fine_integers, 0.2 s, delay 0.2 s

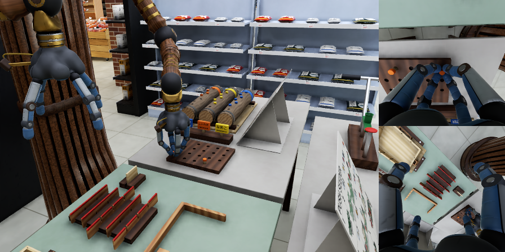R 474 -423 339, 0 0 -100, 0 100 0, 195, tips 0 -110 179, 109 0 179, 0 109 179, -109 0 179. L 532 -5 43, 0 0 -100, -68 -73 0, 12, tips 0 16 180, 15 0 181, -1 -15 181, -16 0 180. Base. Camera 1100 -882 621, -45 79 -41, 87 48 -2
47366,-42281,33893,-8,-31399,-3,19540,0,-10959,17893,10940,2,17898,0,10940,17899,-10939,2,17899,53168,-457,4260,-29193,11551,-15,1189,0,1610,18005,1535,-14,18057,-55,-1539,18087,-1611,22,18006,0,0,0

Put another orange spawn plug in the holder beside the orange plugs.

47376,-42264,33896,-7,-31397,-2,19540,0,-10955,17894,10935,2,17901,0,10935,17900,-10935,2,17900,53152,-245,6899,-29199,11553,-11,0,0,710,17505,217,-10,17154,44,-207,17177,-386,30,17201,-9,6,-1
